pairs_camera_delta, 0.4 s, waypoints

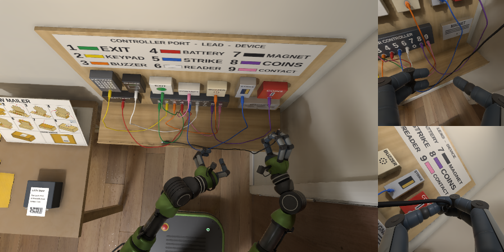R 285 19 923, -10 -97 -23, 43 17 -89, 0, tips 0 -8 128, 12 1 128, -12 12 131. L 99 112 1069, 33 -61 72, 87 49 2, 40, tips 0 30 130, 12 -28 131, -12 -28 131. Base. Camera 1268, -2 -22 -98

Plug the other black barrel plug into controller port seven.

R: position x=+2 y=-25 z=-92 rotation rx=+19.5 ry=+19.7 rz=+3.6 thumb thumb_x=+0 thumb_y=+10 thumb_z=-5 index index_x=+0 index_y=-5 index_z=-3 middle middle_x=+0 middle_y=-18 middle_z=-12 | L: position x=+7 y=+2 z=+1 rotation rx=+0.1 ry=-0.1 rz=+0.1 grip=-7 thumb thumb_x=+0 thumb_y=-5 thumb_z=-2 index index_x=+0 index_y=+4 index_z=-1 middle middle_x=+0 middle_y=+3 middle_z=-1 | base forward=+0 left=+0 turn_left=+0.0
